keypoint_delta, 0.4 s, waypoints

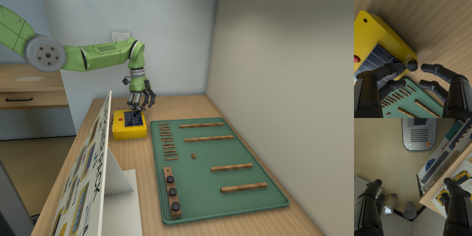R -449 179 55, 0 100 0, 68 0 73, 126, tips 18 -74 147, 18 74 147, -18 74 147, -18 -74 147. L -130 388 763, 13 99 -8, 51 0 86, 27, tips 18 22 130, 18 -21 131, -18 -21 130, -18 21 130. Base. Camera 1237, 2 49 87, 100 -5 0

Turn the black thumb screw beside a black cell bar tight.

R500500500501500500501500500r500500500 L500500500460500539545500524t500500500i500500500m500500500r500499500 B500500500
